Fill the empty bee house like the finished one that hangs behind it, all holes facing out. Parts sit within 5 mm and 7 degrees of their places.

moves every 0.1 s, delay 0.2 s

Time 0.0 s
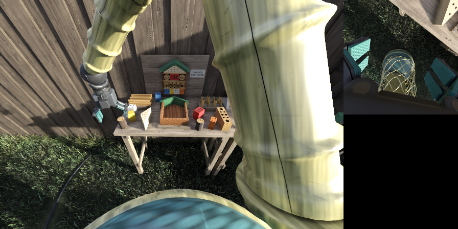C542 R426598354500600500596500527112e510468307

hold
B504500498
B515500493
B530500486
B542499479
B551499474
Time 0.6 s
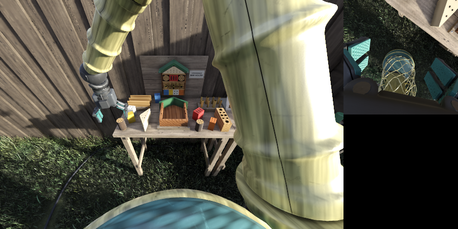C542 R426597354500600501596500527112e510468308

B555499474
B555499475
B549499476
B540499481
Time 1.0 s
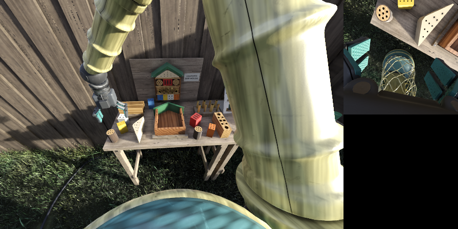C542 R426598354500600500596500527112e510468304

B528499487
B513500495
hold
hold
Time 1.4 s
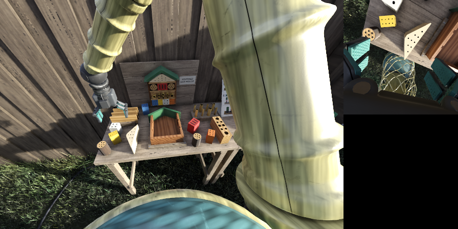C542 R426598353500600500596501527112e510468306

hold
hold
hold
hold
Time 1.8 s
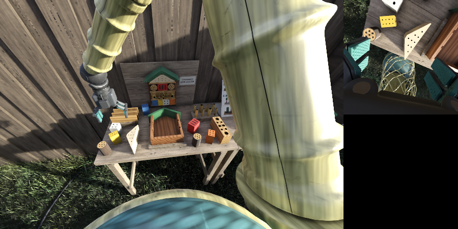C542 R426598354500600500596500527112e510468307

R502506500500502500494
R506516503500503500480
R510527505500506500500
R512535507500508500482
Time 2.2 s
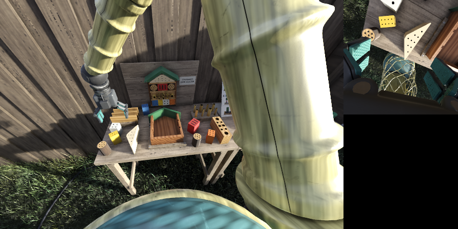C542 R426600354500600500597500525104e509468307

R514540507500509500500
R514542507500509500487
R512541506500509500500
R510539504501509499500e484517511
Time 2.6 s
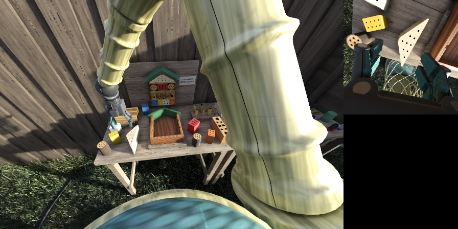C542 R432618357500600500599500512068e503474312

R506531502501507499500e486514508
R502520501500504500500e489509505
R501510500500502500500e493504502
hold
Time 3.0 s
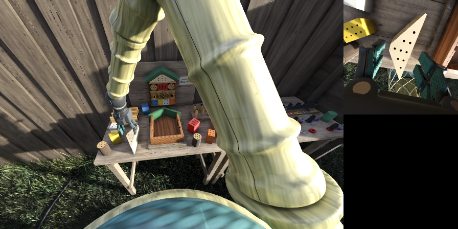C542 R435631358500600499600500502068e498480316

hold
hold
hold
R499508500
R498516501
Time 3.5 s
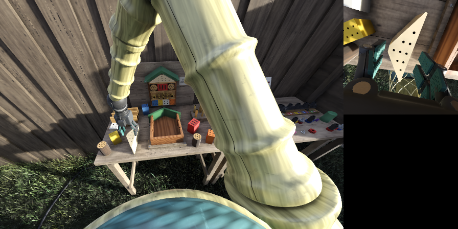C542 R435632358500600500600500501068e497481316

R498519501
R499517500
R501510499
R501504499
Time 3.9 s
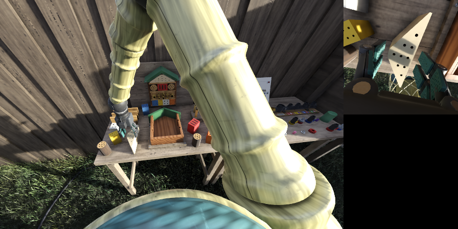C542 R435639359500600500600500501068e493485318

hold
hold
R500500500499500500471
hold
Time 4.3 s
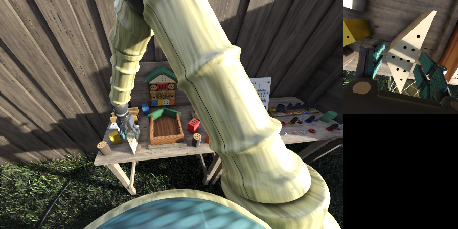C542 R435641359500600500600500501068e493486319

hold
hold
hold
hold
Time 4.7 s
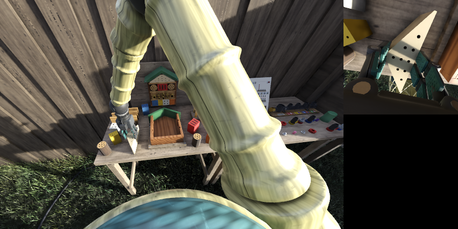C542 R435641359500600499600500501053e493486320

R500490500
R500479500500502500500
R500466499501509500500
R500458499501515500500
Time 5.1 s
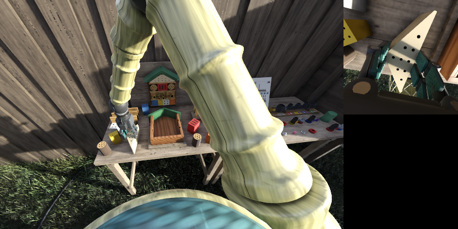C542 R435638359500600499600500501053e494485319

R501457501500517500500e513478479
R504462505499518500500
R509470511499519500500
R514477516500519500500
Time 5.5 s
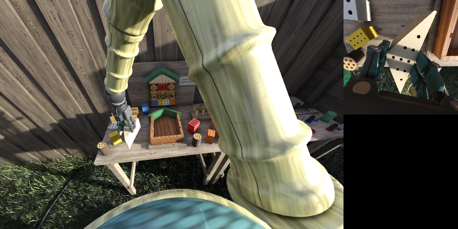C542 R435621359500600499598500479053e498476311

R519485521501518500500
R524492526500518500500
R527497530500519500500
R529499532500519499500
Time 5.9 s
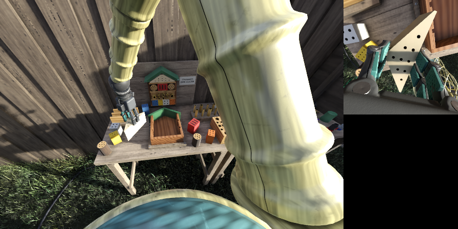C542 R442613367500600499588500453053e502471306

R529498532500518499500
R529498531501518499500
R529499532501519500500e507504511
R529499532500519500500
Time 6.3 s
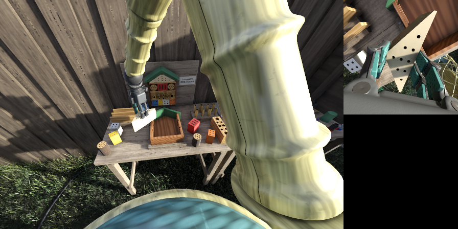C542 R457612382500600499569499427053e505472310

R529499531500518499500
R529499532501518499500
R529499531501518500500
R529499531500518500500
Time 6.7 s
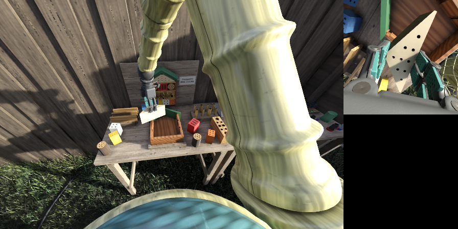C542 R469612396500600499546499411053e508475315

R529500531500518499500
R526502530501517499500
R519505522501513500500e504509513
R513508513500509500500e503508511
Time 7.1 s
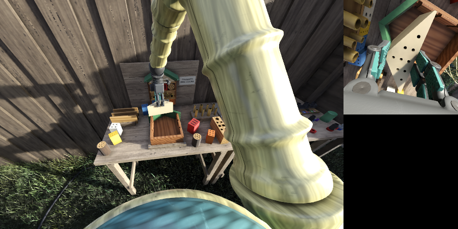C542 R482613409500600499520499402053e509479321

R507505506e501505506
Re500502502
hold
hold
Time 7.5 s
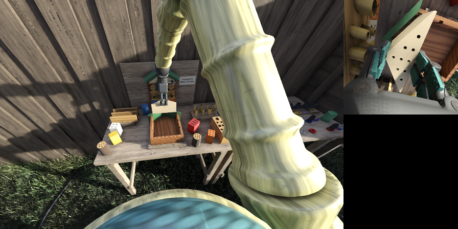C542 R485615413499600498512498401053e511481325

R500499500
hold
hold
R500499500
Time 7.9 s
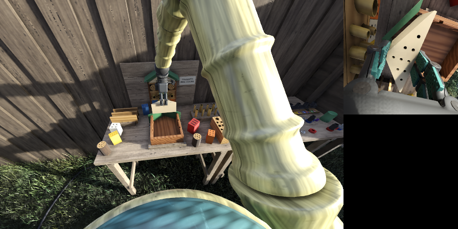C542 R485615413499600499513499401053e511481325

hold
R500499500
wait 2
R500504500
R500510500
R500515500
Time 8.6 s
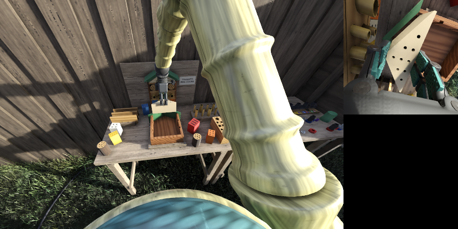C542 R485615414499600499513499401053e511481325

R500518500
R500525499
R500530499
R500531500
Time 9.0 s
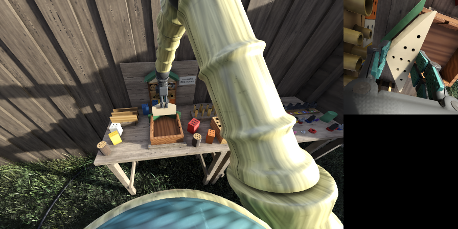C542 R485623414499600498513499401053e510484328

R500528501
R500518503
R500507504
R500501503
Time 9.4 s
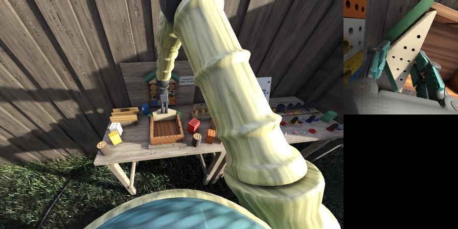C542 R485637414499600498513498401053e507492334

hold
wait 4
R499498499
hold
hold
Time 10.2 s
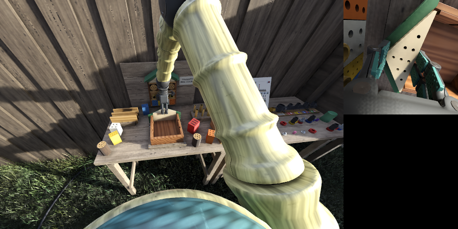C542 R485637415499600499513499401053e507493335

hold
R500500500500500501510
R500500500500500501507
hold
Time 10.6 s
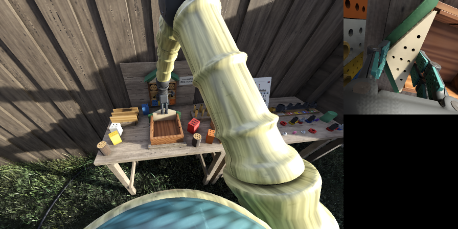C542 R485637415499600499513499401055e508493335

hold
hold
hold
hold
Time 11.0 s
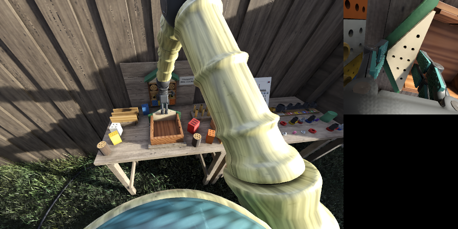C542 R485637415498600499513499401060e508493335

R501491498
R498483495500500500496e502488491
R485481489e494487486
R471484484500500499492e484491483
R459491486500500499500
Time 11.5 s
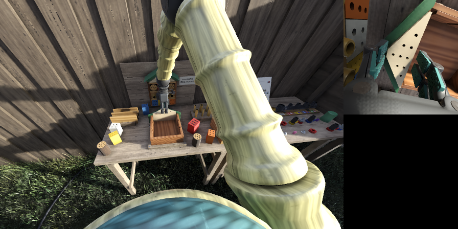C542 R484633414498600499512499401056e507489332

R452497489500500500495
R450500491e478507493
R451500490500500500496e486508498
R450500490e494508504
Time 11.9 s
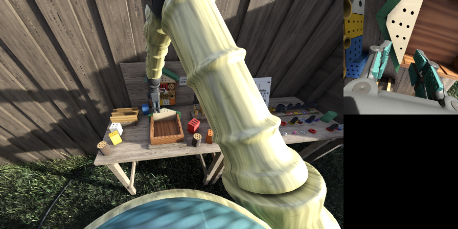C542 R466629408499600499513499401046e497490326

R450501491500500501495e498509508
R450501491e496511508
R450500491500500500495e492512506
R450500490e492514507
